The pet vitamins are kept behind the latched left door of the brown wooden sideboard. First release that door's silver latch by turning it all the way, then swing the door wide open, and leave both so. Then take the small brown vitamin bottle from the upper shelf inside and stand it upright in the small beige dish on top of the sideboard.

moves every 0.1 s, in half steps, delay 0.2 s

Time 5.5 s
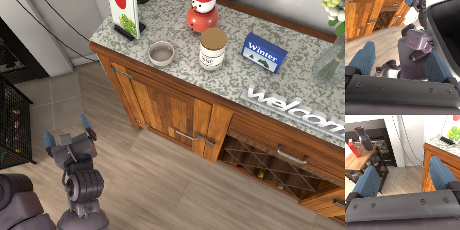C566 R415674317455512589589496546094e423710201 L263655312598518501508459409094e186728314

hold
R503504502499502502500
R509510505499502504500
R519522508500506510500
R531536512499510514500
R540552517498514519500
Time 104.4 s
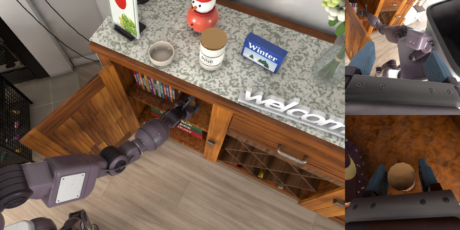C566 R507821407555550567577500437056e423770318 L263655312598518501508459409094e186727313

hold
R500500500500500500496
hold
R500500500500500500496
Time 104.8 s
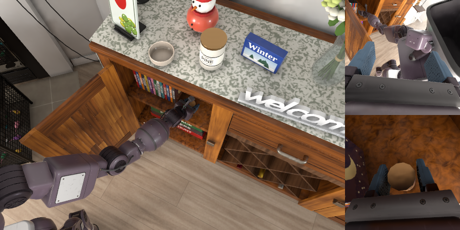C566 R507821407555550567577500437046e423770318 L263655312598518501508459409094e186727313

hold
R500500500500500500496
hold
hold
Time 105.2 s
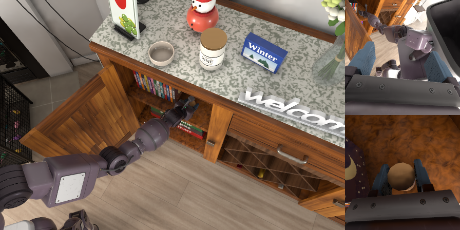C566 R507821407555550567577500437041e423770318 L263655312598518501508459409094e186727313

hold
R498494499500498500496
R497486498
R493478492
R490474484
R488480483
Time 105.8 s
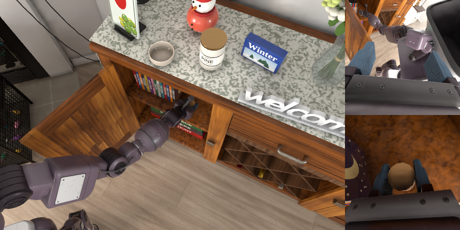C566 R506819406554550567578500437040e423771316 L263655312598518501508459409094e186727313

R493488492
R498496499
hold
hold
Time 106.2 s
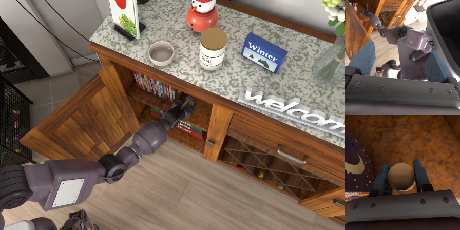C566 R504816404554550567578500437040e420776311 L263655312598518501508459409094e186727313

hold
R500500500
hold
R499500502
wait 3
R497492495
R490484487
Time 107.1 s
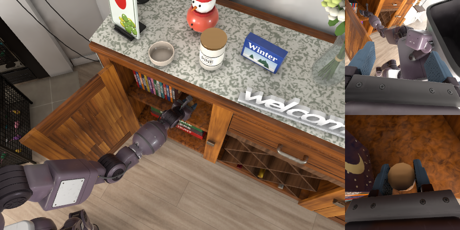C566 R504816404554550567578500437040e420776311 L263655312598518501508459409094e186727313

R481472475500496500500
R473460466500494500500
R463446453500492500500
R457436445500490500500
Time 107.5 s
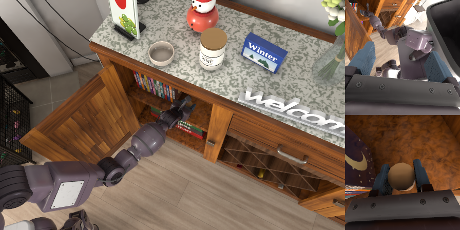C566 R502813401554550568579500438040e419779307 L263655312598518501508459409094e186727313

R453428440500488500500
R452424439502486501500
R453422437502484501500
R454420438500482500500e508494419
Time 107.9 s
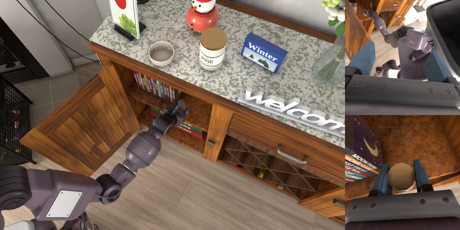C566 R493799390549550571583499444040e416785290 L263655312598518501508459409094e186727313

R457416448500484500500e510490436
R459412458500490500500e513488452
R465406473
R471402485
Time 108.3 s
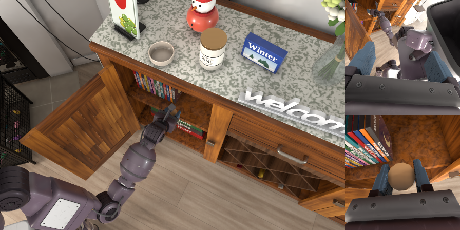C566 R482782377540550576588500453040e417784273 L263655312598518501508459409094e186727313

R476396499500504500500
R478390508500508500500
R477390513500510500500e534478550
R479390511500512500500
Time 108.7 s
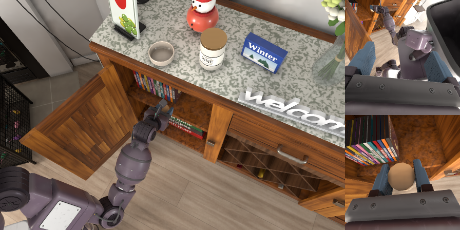C566 R476761373540550577589500454040e422780271 L263655312598518501508459409094e186727313

R480390512500512500500
R480390512500510500500
R480390512500510500500e543448562
R479392517500510500500e541442568
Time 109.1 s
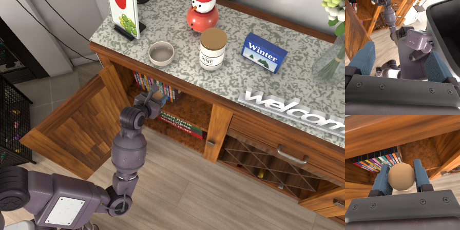C566 R471738375546550573584500446040e431774282 L263655312598518501508459409094e186727313

R480396525500508500500e552424554
R483406538e559408539
R488420551e557400527
R491436559e540414534
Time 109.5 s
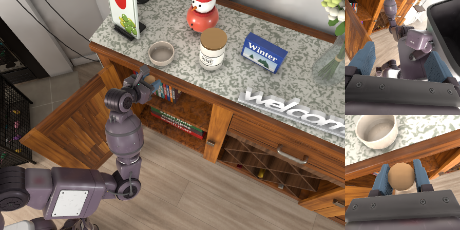C566 R467714379551550570580500441040e441760294 L263655312598518501508459409094e186728313

R497456559501498498500
R500472551
R503486538
R503494525500498500500
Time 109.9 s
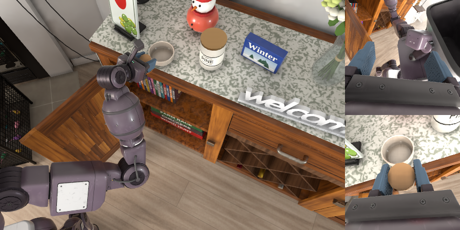C566 R465700391551550569581500441040e450742302 L263655312598518501508459409094e186727313

R503500512
hold
hold
hold
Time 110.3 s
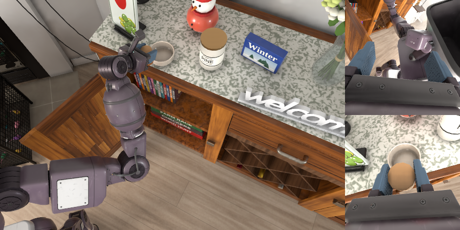C566 R465699397551550570581500442040e450739306 L263655312598518501508459409094e186727313

hold
R505502507
R510504516
R519508530
R528512542
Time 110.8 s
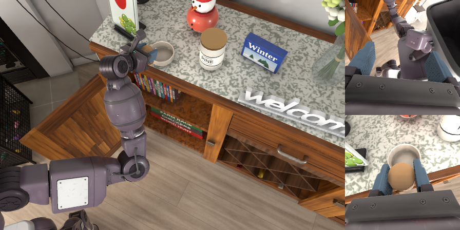C566 R466699398551550570581500442040e450739306 L263655312598518501508459409094e186727313

R533518549
R533522549
R527530540
R517536526
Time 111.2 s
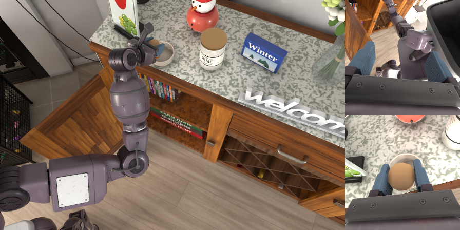C566 R472702407551551570581499442040e450736309 L263655312598518501508459409094e186727313

R509540512
R502540504
R500534500
R500522500
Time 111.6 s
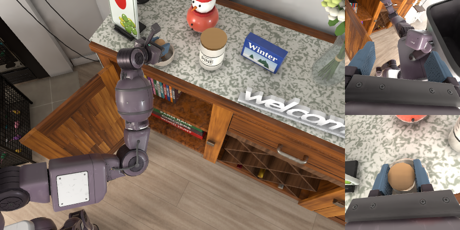C566 R475710412551550570581500442040e449737310 L263655312598518501508459409094e186727313

R500512500
R500508500500500500513
hold
hold
